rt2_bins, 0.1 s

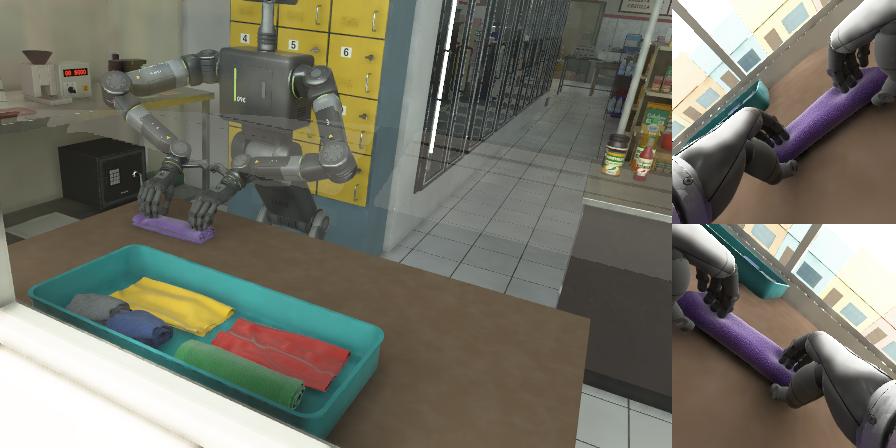R 446 -63 825, 34 11 -93, 91 20 35, 34, tips 15 23 124, 21 72 125, 4 71 125, -12 72 122, -27 74 109. L 434 85 825, 35 -6 -93, -93 7 -36, 34, tips 15 -22 124, 21 -71 125, 4 -71 125, -13 -72 122, -27 -73 109. Base. Camera 1576 1057 1463, -84 -39 -38, -46 89 9

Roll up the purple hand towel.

0 127 127 128 128 128 128 166 128 128 128 128 128 128 128 128 128 128 128 128 128 128 128 128 128 128 128 128 128 165 128 128 128 128 128 128 128 128 128 128 128 128 128 128 128 128 128 128
